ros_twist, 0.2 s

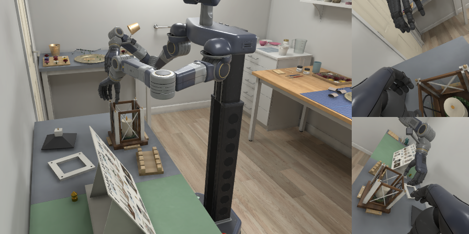R 412 -283 1138, 8 20 -98, 33 92 22, 96, tips 15 -10 124, 21 104 125, 4 104 125, -12 104 122, -27 101 104. L 472 -65 1080, 1 -1 -100, -36 93 -1, 45, tips 15 -17 125, 21 -76 125, 4 -76 125, -12 -77 122, -27 -79 109. Base. Camera 700 1359 1647, -33 -85 -42, -94 35 2

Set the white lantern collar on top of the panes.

right_twist: {linear: {x: 0.000, y: 0.000, z: 0.000}, angular: {x: 0.00, y: 0.00, z: 0.00}}
right_gripper: {position: 0.095}
right_thumb: {thumb_x: 0.000, thumb_y: 0.000, thumb_z: 0.000}
right_index: {index_x: 0.000, index_y: 0.000, index_z: 0.000}
right_middle: {middle_x: 0.000, middle_y: 0.000, middle_z: 0.000}
right_ring: {ring_x: 0.000, ring_y: 0.000, ring_z: 0.000}
right_little: {little_x: 0.000, little_y: 0.000, little_z: 0.000}
left_twist: {linear: {x: 0.109, y: 0.093, z: -0.031}, angular: {x: 0.00, y: 0.01, z: 0.69}}
left_gripper: {position: 0.044}
left_thumb: {thumb_x: 0.000, thumb_y: 0.000, thumb_z: 0.000}
left_index: {index_x: 0.000, index_y: 0.000, index_z: 0.000}
left_middle: {middle_x: 0.000, middle_y: 0.000, middle_z: 0.000}
left_ring: {ring_x: 0.000, ring_y: 0.000, ring_z: 0.000}
left_little: {little_x: 0.000, little_y: 0.000, little_z: 0.000}
cmd_vel: {linear: {x: 0.000, y: 0.000}, angular: {z: 0.00}}
